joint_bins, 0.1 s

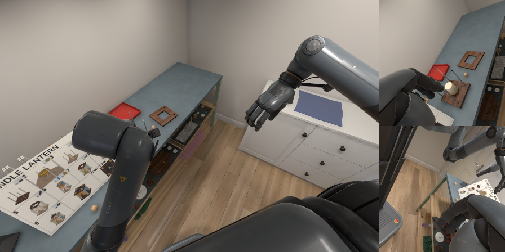R joints -17 81 27 113 124 -98 -78, 365 -399 407, 0 0 -100, -17 99 0, 64, tips 17 6 124, 27 87 125, 6 87 125, -16 87 121. L joints 15 1 -41 132 -17 -115 35, 431 44 397, 1 0 -100, -100 0 -1, 96, tips 17 13 122, 29 -106 123, 6 -107 125, -18 -107 121. Torso joints 901. Base. Camera 116 -26 803, 61 -23 -76, -35 -94 0

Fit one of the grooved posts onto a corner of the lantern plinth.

126 127 131 129 128 127 128 170 128 128 128 128 128 128 128 128 128 128 128 128 127 128 127 129 127 127 128 255 128 128 128 128 128 128 128 128 128 128 128 128 128 149 128 124
